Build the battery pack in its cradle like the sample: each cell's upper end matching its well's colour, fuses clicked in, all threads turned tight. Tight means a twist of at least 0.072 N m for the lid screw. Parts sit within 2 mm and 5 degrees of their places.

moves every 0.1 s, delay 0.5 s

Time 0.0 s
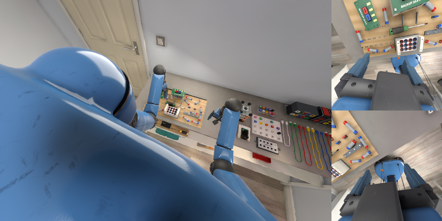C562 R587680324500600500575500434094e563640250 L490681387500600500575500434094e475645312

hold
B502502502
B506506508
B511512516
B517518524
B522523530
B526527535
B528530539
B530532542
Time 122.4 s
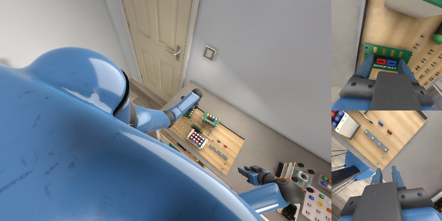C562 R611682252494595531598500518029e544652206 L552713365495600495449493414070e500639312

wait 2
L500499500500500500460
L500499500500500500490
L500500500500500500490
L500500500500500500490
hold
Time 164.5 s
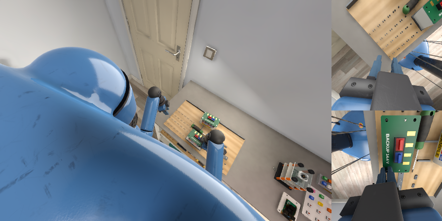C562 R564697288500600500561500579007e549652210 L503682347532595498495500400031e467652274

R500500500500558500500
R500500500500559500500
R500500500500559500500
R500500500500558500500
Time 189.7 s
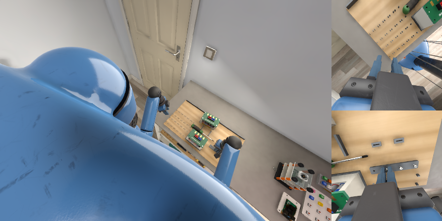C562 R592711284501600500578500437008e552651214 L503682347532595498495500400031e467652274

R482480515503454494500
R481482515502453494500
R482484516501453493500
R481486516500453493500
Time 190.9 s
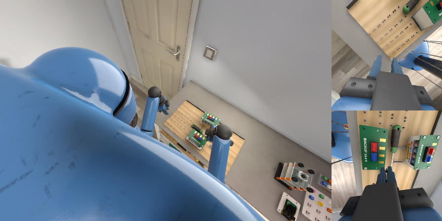C562 R571686303505598518532481593008e551651217 L503682347532595498495500400031e467652274

R481509513494455496500
R482510512494457497500
R484511510493461499500
R488511507494470499500
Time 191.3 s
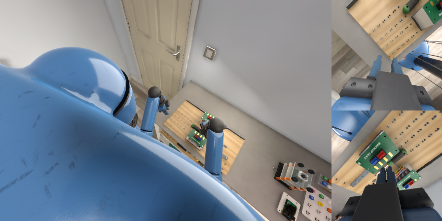C562 R562686309502599515461487591008e551650223 L503682347532595498495500400031e467652274

R493509505496481499500
R496505502498490500500
hold
R500499500
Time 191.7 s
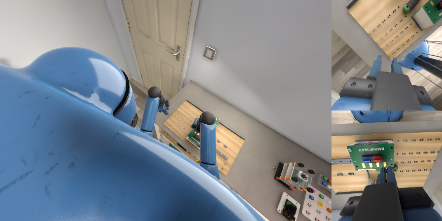C562 R554690315500600505412498548008e550648232 L503682347532595498495500400031e467652274

hold
hold
R500500500
R500501500
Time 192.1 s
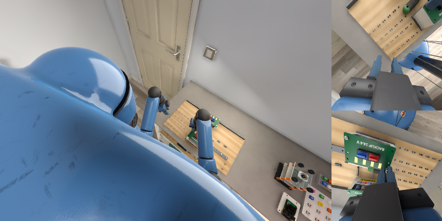C562 R551694316500600500403500524008e549647237 L503682347532595498495500400031e467652274

R500504500
R501506500
R501506500
R500505500
R499503500
hold
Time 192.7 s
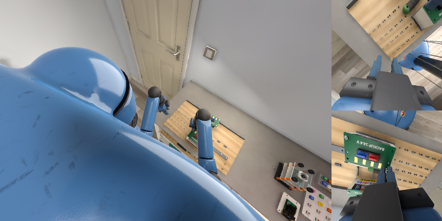C562 R551694317500600500403500524008e549647237 L503682347532595498495500400031e467652274

hold
hold
R500501499500525500500
R500501499500550500500
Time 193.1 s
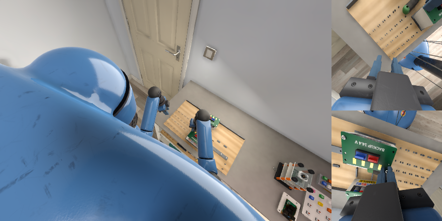C562 R551696317500600500403500524008e549647237 L503682347532595498495500400031e467652274

R500501500500558500500
R500501500500559500500
R500501500500559500500
R500501500500559500500
R500501500500560500500
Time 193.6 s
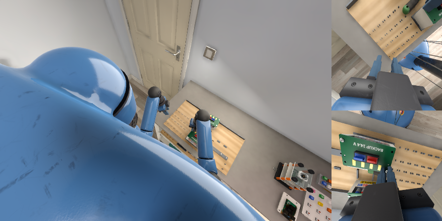C562 R551696317500600500408500539008e549647237 L503682347532595498495500400031e467652274

R500501499500560500500
R500501499500559500500
R500501499500559500500
R500501499500559500500
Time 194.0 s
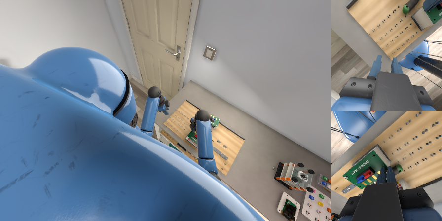C562 R551696317500600500471500596008e549647237 L503682347532595498495500400031e467652274

R500501499500559500500
R500501499500559500500
R500501499500560500500
R500501499500560500500
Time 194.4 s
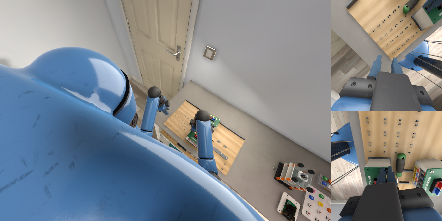C562 R551696317500600500557500582008e549647237 L503682347532595498495500400031e467652274

R500500499500559500500
R500500499500559501500
R500500500500559501500
R500500499500559500500
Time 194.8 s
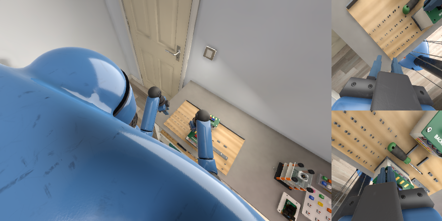C562 R551696317500600500600500507008e549647237 L503682347532595498495500400031e467652274

R500500499500558500500
R500500500500558500500
R500500500500559500500
R499500499500559500500
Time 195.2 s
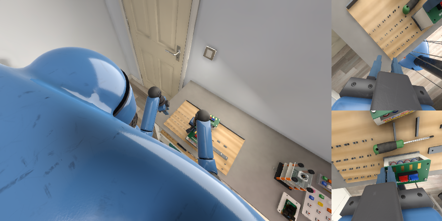C562 R551696317500600500568500426008e549647237 L503682347532595498495500400031e467652274

R500500499500559500500
R500500500500559501500
R500500500500555500510
R500500500500534500507
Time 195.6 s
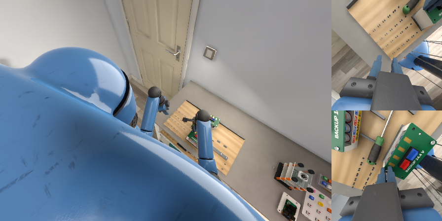C562 R551696317500600500485500401008e549647237 L503682347532595498495500400031e467652274

hold
hold
hold
R500500500500500500500
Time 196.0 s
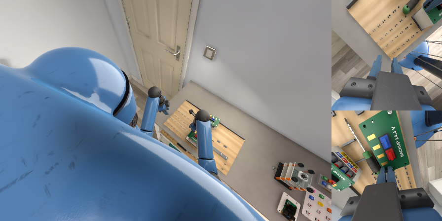C562 R551696317500600500413500450008e549647237 L503682347532595498495500400031e467652274

hold
hold
R500499500500475500500
R499500499500450500500
